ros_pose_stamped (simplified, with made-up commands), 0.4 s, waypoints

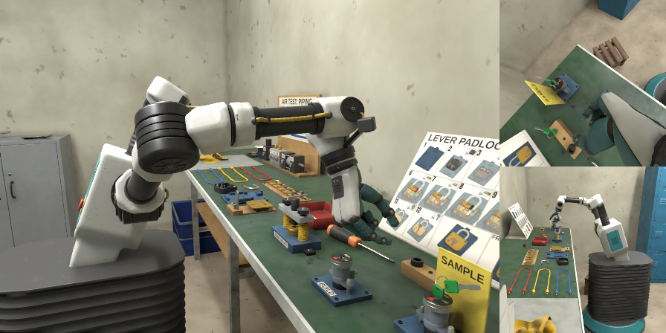R 522 -564 123, 73 -28 -62, -68 -31 -66, 12, tips 15 27 124, 16 66 126, 6 43 74, -10 40 66, -21 39 60. Base. Camera 63 -1036 365, 36 91 -19, 93 -37 -2
pose: {position: {x: 0.5220, y: -0.5641, z: 0.1228}, orientation: {x: -0.696, y: 0.571, z: -0.412, w: 0.138}}
gripper: {position: 0.0123}
thumb: {thumb_x: 0.0148, thumb_y: 0.0271, thumb_z: 0.1243}
index: {index_x: 0.0156, index_y: 0.0658, index_z: 0.1257}
middle: {middle_x: 0.0060, middle_y: 0.0431, middle_z: 0.0737}
ring: {ring_x: -0.0098, ring_y: 0.0402, ring_z: 0.0660}
little: {little_x: -0.0214, little_y: 0.0390, little_z: 0.0599}
base: {forward: 0.0000, left: 0.0000, turn_left: 0.000}

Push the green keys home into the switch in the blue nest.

pose: {position: {x: 0.5320, y: -0.5769, z: 0.1257}, orientation: {x: -0.512, y: 0.702, z: -0.467, w: 0.165}}
gripper: {position: 0.0124}
thumb: {thumb_x: 0.0150, thumb_y: 0.0274, thumb_z: 0.1246}
index: {index_x: 0.0154, index_y: 0.0659, index_z: 0.1257}
middle: {middle_x: 0.0058, middle_y: 0.0431, middle_z: 0.0731}
little: {little_x: -0.0211, little_y: 0.0389, little_z: 0.0600}
